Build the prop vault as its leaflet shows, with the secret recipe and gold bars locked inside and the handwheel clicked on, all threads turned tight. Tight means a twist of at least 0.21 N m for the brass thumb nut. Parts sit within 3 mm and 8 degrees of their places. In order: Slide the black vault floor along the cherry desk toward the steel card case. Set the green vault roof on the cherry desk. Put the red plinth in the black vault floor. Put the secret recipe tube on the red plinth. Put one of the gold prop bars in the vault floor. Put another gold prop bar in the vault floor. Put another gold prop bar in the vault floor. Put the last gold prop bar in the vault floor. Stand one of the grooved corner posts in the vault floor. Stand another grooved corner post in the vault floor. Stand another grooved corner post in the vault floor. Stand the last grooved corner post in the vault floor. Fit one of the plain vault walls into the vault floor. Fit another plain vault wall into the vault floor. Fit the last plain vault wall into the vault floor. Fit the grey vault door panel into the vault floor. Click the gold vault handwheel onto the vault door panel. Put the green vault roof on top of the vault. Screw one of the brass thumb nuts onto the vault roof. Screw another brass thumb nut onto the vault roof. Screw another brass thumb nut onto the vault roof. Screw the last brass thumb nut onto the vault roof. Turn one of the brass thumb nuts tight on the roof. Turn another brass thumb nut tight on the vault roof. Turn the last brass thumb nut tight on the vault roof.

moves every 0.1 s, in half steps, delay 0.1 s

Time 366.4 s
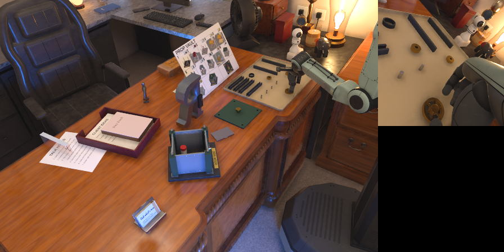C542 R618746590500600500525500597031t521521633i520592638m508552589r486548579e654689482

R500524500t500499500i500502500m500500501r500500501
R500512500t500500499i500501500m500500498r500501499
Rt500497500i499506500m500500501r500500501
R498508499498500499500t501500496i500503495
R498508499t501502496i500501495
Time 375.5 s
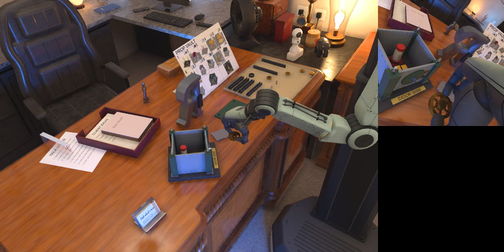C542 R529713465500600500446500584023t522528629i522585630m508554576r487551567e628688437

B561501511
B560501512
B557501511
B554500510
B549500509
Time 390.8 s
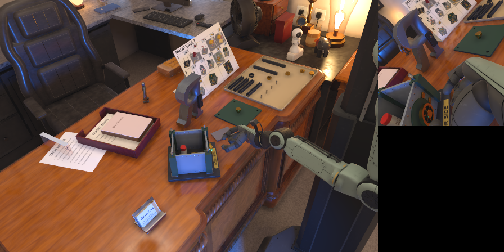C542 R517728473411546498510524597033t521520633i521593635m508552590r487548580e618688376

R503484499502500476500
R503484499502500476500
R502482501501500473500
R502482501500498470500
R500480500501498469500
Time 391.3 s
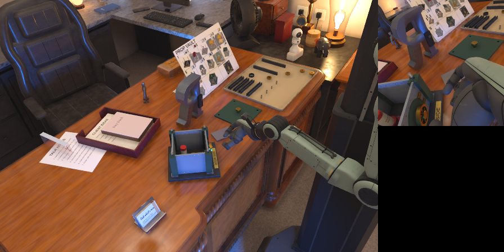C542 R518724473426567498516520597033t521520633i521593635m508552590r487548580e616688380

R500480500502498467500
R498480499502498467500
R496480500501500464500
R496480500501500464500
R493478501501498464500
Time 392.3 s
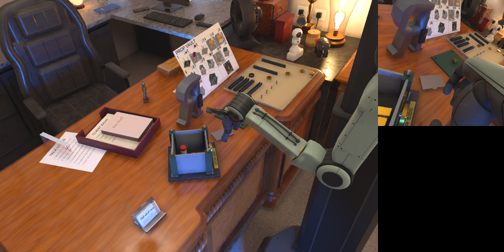C542 R520714473482598500524504597033t521520633i521593635m508552590r487548580e594688399

R490478497500498475500
R488486484500494487500
R482494470500488496500
R471496448500480500500
R459496428500474500500
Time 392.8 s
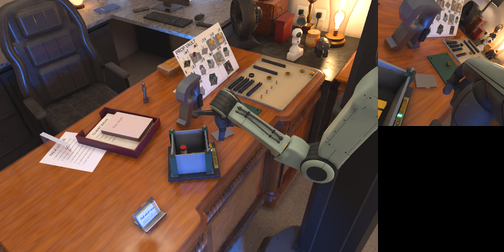C542 R517710470500600500520500598033t521520633i521593635m508552590r487548580e585686402

R453498415500470500500
R448498411497466501500
R446498407497466501500
R446498407499466502500
R446500407499466502500
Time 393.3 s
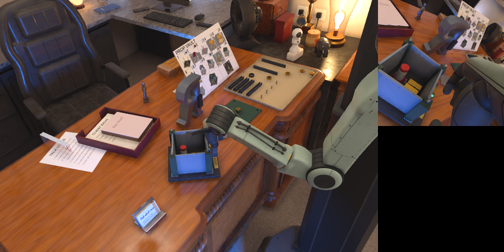C542 R505709450500600500495500600033t521520633i521593635m508552590r487548580e586687396

R447500408497466501500
R451500414497468501500
R456500426497472501500
R466500445497480501500
R479500464499488502500
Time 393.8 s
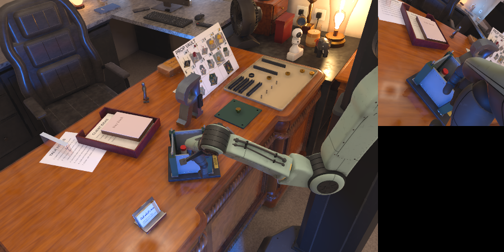C542 R490709424500600501463500593033t521520633i521593635m508552590r487548580e583686391

R491500484499494502500
hold
hold
hold
hold
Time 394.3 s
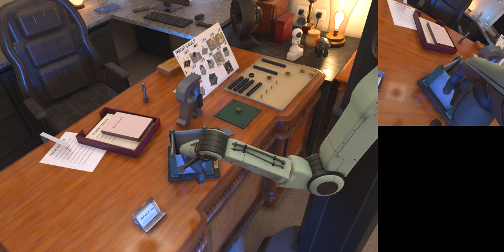C542 R487709419500600500457500590033t521520633i521593635m508552590r487548580e582686391

Rt500500501i500501502m500500501
Rt501494507i501508509m499501513
Rt504483514i503520515m498512537
Rt501474514i507527512m499546555
Rt497475506i506519505m501569544
Rt499484500i507507500m502551522
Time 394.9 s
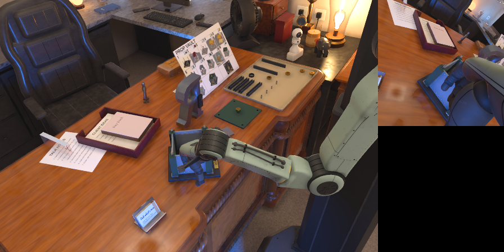C542 R487709420500600500457500590067t523503647i524614650m506565628r487548580e582686391

Rt498493498i504504499m502529502
Rm501512499
Rm500509500
hold
hold
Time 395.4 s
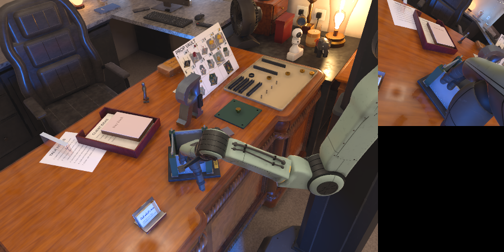C542 R487709420500600500457500590115t520487647i530625649m508624649r487548580e582686391

hold
hold
B496500498
B487500497
R502498501 B476500495
B466500493
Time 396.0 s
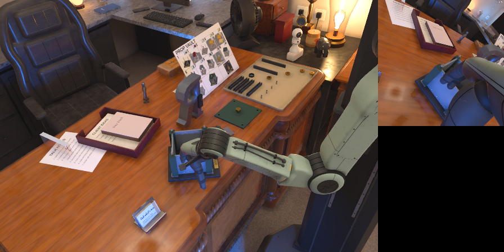C542 R488709423500600500458500591115t520487647i531625649m508626650r487548580e584686393

B458500490
B452501489
B447501488
B443501489
R502500501 B441501489
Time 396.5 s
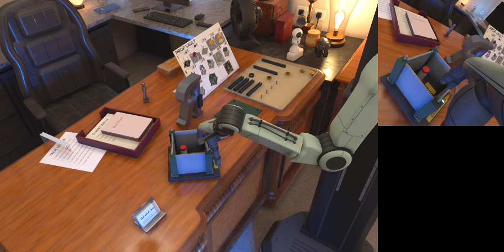C542 R505709449500600500462500592115t520487647i531625649m508626650r487548580e597686413

B441501488
B442501489
B446501489
B452500490
B458500492
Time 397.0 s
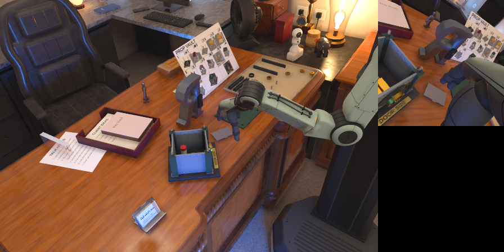C542 R526708479500600500466500594115t520487647i531625649m508626650r487548580e616686439

B466500492
B475500494
B485500497
B494500498
B499500496
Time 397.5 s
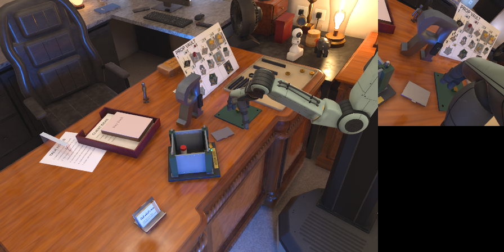C542 R536708493499600500468500595115t520487647i531625649m508626650r487548580e627686453

B500500492
B500500485
B500500479
B500500474
R499500502 B500500469
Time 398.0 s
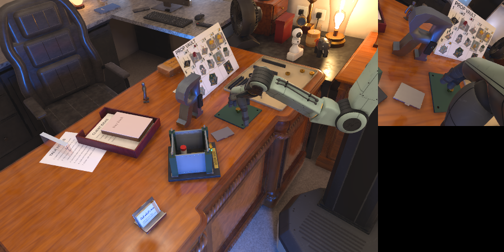C542 R537709499500600500473500596115t520487647i531625649m508626650r487548580e627686455

B501500464
B501500459
R502500501 B500500454
B500500450
B500500447
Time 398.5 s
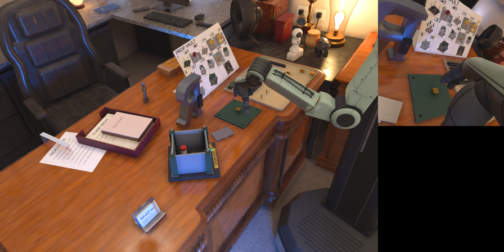C542 R543709516500600500486500599115t520487647i531625649m508626650r487548580e626686460

B500500443
B500500440
B500500437
B500500434
B500500433
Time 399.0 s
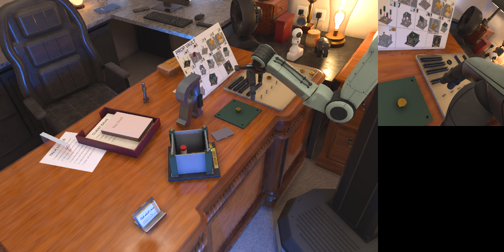C542 R559709544500600500510500599115t520487647i531625649m508626650r487548580e626686469

B500500432
B500500431
B500500430
B500500431
B500500432
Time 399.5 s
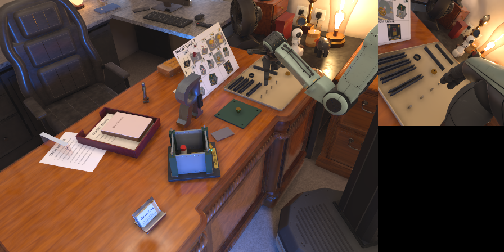C542 R584709569500600500536500593115t520487647i531625649m508626650r487548580e629686479

B500500432
B500500434
B500500436
B500500439
B500500442
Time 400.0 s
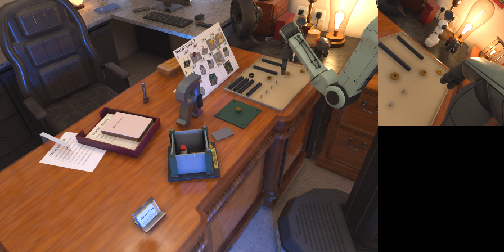C542 R613709587500600500558500581115t520487647i531625649m508626650r487548580e634686488

B500500445
B500500448
B500500453
B500500458
B500500462
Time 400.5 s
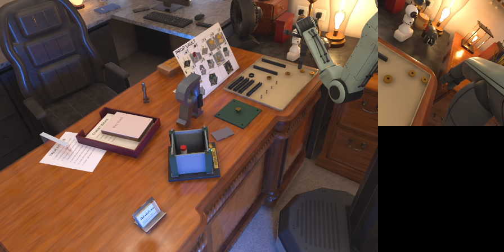C542 R638709595500600500573500568115t520487647i531625649m508626650r487548580e639686494

B500500467
B500500472
B500500478
R498500499 B500500483
B500500489
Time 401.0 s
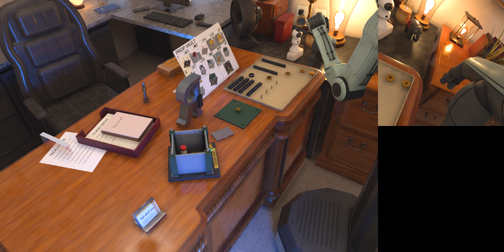C542 R652709597500600500580500560115t520487647i531625649m508626650r487548580e643686497

B500500495
hold
hold
hold
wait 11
R486500492500494500500t500502501i500498501m500497500
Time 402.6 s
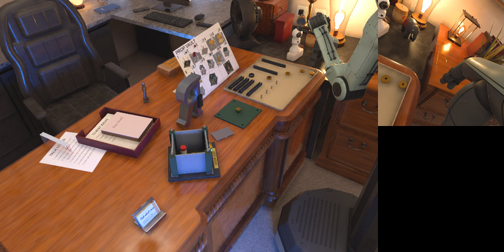C542 R654709597500600500581500559115t520487647i531625649m508626650r487548580e644686497

R467498485500490500500t500503502i500496501m500496500
R451498478500484500500
R439498474500480500500t500505501i501500500m500499500
R433498473500478500500i501501499m500497500
R431498472499476502500t500502501i500504499m500498500
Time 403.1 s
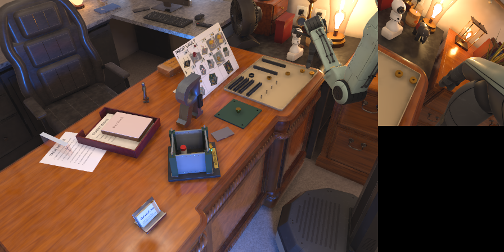C542 R644708593500600501574499567110t520490648i530618651m508622650r487548580e643687493

R434498471499476502500t500510503i500498501m500494501r500500497
R434498471499478502500t500499500i500503498m500498500r499500500
R434498471499478502500t500500499i500498499m500496500r500500501
R434498471499478502500t500499498m500496499
R436498472500478500500t500503499i500497500
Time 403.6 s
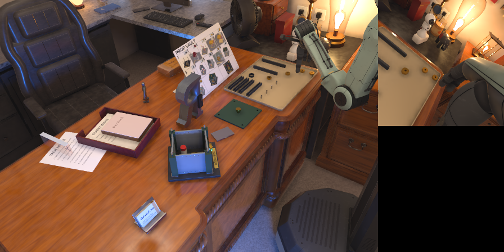C542 R627708586500600500559500581102t520496650i531618651m508618650r486548579e642688486

R436498472500478500500t499503500i500495500m500495500
R434498471499478502500t499505500i500497500m500495500
R434498471499478502500i500496500m500495500
R436500472499478502500i500497500m500495500
R434500471499478502500t500503500i500495500m500495500
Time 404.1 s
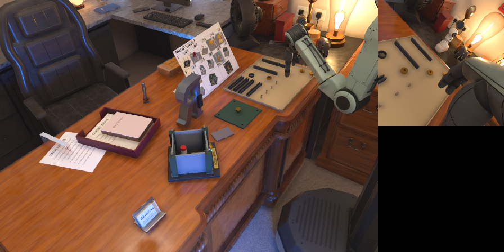C542 R607707577501600501539499592091t519501649i531613650m508610650r487548580e641689483

R434498471499478502500t500504500i500493500m500495500
R433496473499476502500t500505500i500496500m500495500
R435498474499476502500i500497500m500495500
R436498472499478502500t500505500i500497500m501495500
R434498471497478501500m501495500
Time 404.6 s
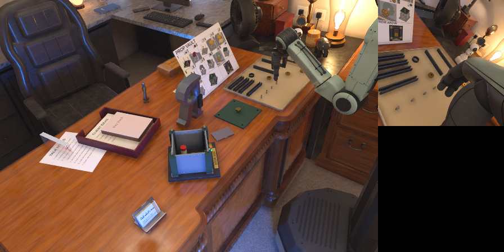C542 R589707570500600501518499598078t519507649i530605650m508602650r487548580e639688482

R434498471497478501500t500505500i500496500m500495500
R434498471499478502500i500497500m500496500
R434498471502478501500t500505500i500495500m500496500
R436498472500478500500i500493500m500496500
R436498472499478502500t500505500i500495500m500495500
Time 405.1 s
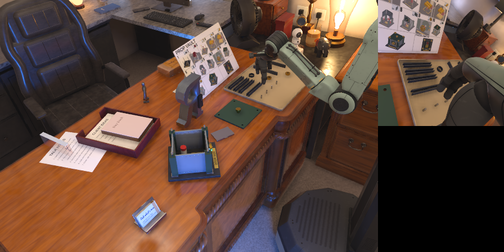C542 R570706562501600501497499600066t519513649i530600650m508595650r487548580e635688483

R433496473499478502500t500504500i500495500m500496500
R434498471499478502500t500505500i500495500m500496500
R436502472499478502500t500504500i500495500m500496500
R439508474499478502500t500504500i500494500m500496500
R451524478499482502500t500504500i500495500
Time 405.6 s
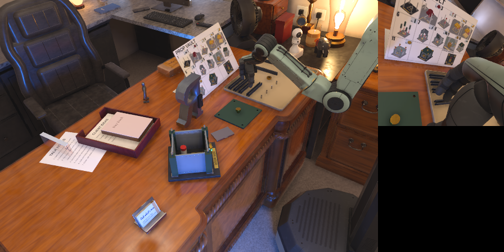C542 R552706555500600500477500597051t519519649i530591650m508589650r487548580e628687485

R463542485500488500500t500505500
R480566491500494500500t500505500
R491582495499496502500t500505499i500497499m500497499r500500499
R500586500t500501500i500499500m500499500
R502580501t500501500m500501500
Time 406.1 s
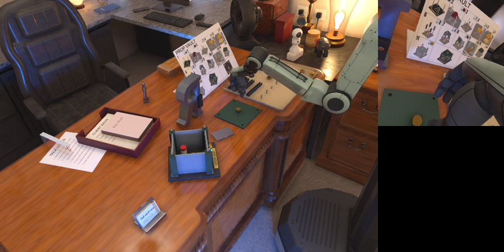C542 R543720551501600500466501594040t519526649i530586650m508586650r487548580e629687483

R502560501
R503540499m500501500
R503520499
hold
hold
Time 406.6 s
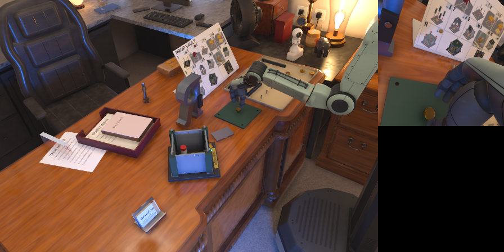C542 R544734551501600500466501594040t519527649i530585650m508586650r487548579e632688482

hold
hold
R499498502
hold
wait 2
R502514501
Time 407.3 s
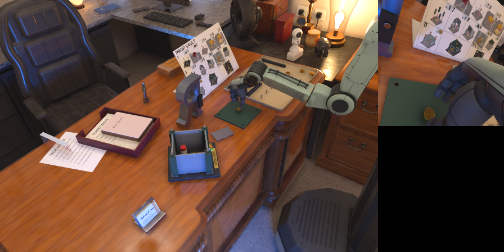C542 R543734551500600500466500594040t519527649i530585650m508586650r487548579e632688482

R502528501502502501500
R502538501
R500538500
R500532500
R500522500
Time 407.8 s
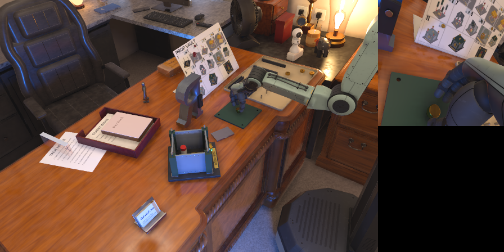C542 R544741551500600500467500594040t519527649i530585650m508586650r487548579e632688481

R500512500
hold
hold
Rt500502500i500497500m500499500
Rt500505500i500494500m500496500
Rt500505500i500493500
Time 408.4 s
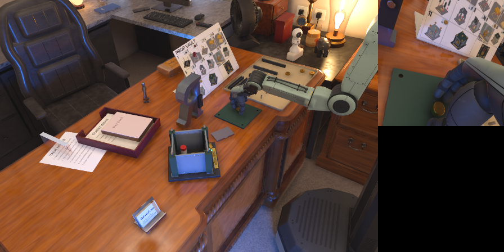C542 R544744551500600501467499594039t519527649i530585650m508586650r487548579e633688481

Rt500505500i500493499m500496500
Rt500504500i500493499m500496500
Rt500504500i500494500m500496500
Rt500504500m500496500
Rt500499500i500496500m500496500
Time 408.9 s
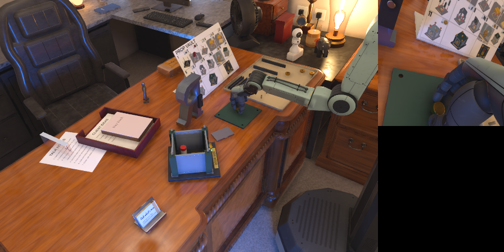C542 R544744551500600501467499594024t520534649i530574650m508580650r487548579e633688481

Ri500500499m500496501
Rm500496500
Rm500495500
Rm500494500
Ri500501501m500495500
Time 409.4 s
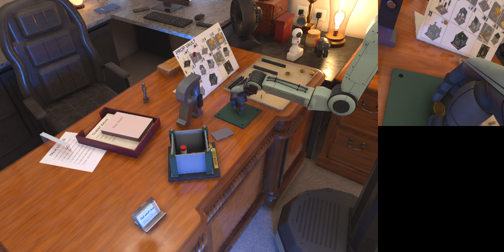C542 R544744551500600501467499594022t519533649i531573649m508574650r487548579e633688481

Rt500504499m500499499
Rt501509498i500498499m500497498r500500498
Rt501510498i499496499r500500496
Rm499495498
Rt501510498i499496499m499494498r500500496
Rt501512497i500495498m499493497r500500497
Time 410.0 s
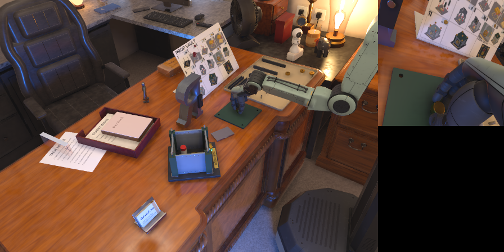C542 R544744551500600501467499594018t520535648i530573650m508572650r487549576e633688481

Rt501513497r500500497
Ri499495498m500493497r500501497
R500496500t501516496i499494499m500492497r500501497
R500484500t502524493i498490497m500489495r500501497
R500468500t502526491i498488496m499487494r500501497
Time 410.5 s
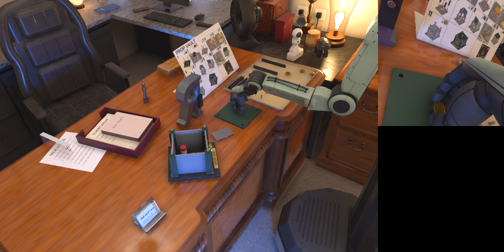C542 R544744551500600500467500594016t520536649i531573649m508571650r487549571e633688481

R499450502t502528490i497486495m499486493
R500434500t503531488i497483494m499485492r500501498
R500410500t503532487i497482493m500484492r500502499
R498396499m500485492
R497394501
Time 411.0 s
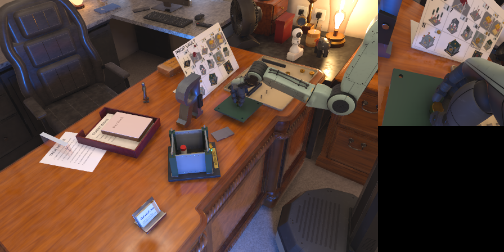C542 R544730551500600501467499594013t520538648i531573650m508569649r487551568e632688481

R498398499
R495412493498498499500
R487430482498494499500
R475454466498490499500
R463470451500486500500
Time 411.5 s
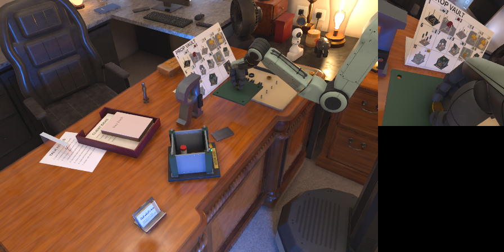C542 R542706550500600500465500594013t520538648i531573650m509570649r487552567e625686485

R450484432500482500500
R442490423500480500500
R438494417500478500500
R438496417500476500500
R438496417499476502500
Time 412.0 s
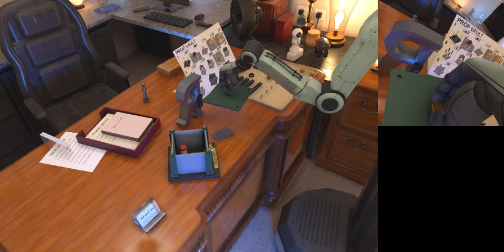C542 R528703531500600501450499587013t520538648i531573650m509570649r487552567e620685482

R438496417499478502500
R439496415497478501500
R438496417497476501500
R438494417499476502500
R440494418499478502500
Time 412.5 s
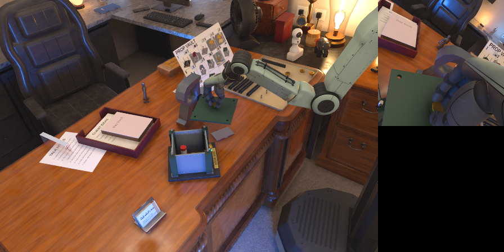C542 R511703509500600500432500573013t520538648i531573650m509570649r487552567e611683478

R440494418499478502500
R438494417499476502500
R438494417499476502500m499486493
R439496419499478502500
R448500429499482502500
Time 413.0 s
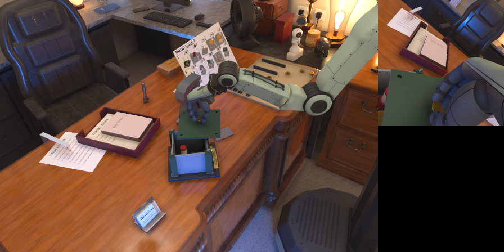C542 R493703486500600501418500557013t520538648i531573650m509570649r487552567e600678472

R457504441499484502500
R473510462499488502500
R489512483
R497506496
hold
